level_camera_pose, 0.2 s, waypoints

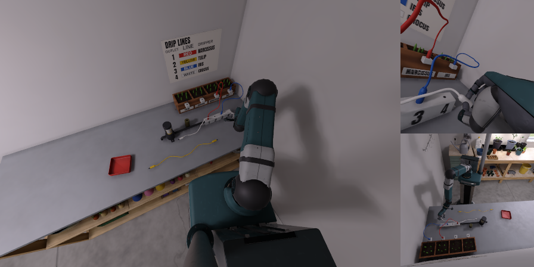R 262 810 676, -13 85 52, 48 -40 78, 3, tips 18 34 106, 18 58 108, 7 45 63. Base. Camera 1742, 0 85 52, 100 0 0
R565703419487585552548460578003t500500500i500500500m500500500 B500500500

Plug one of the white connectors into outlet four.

R567704417497592540534463587000t500505498i501494496
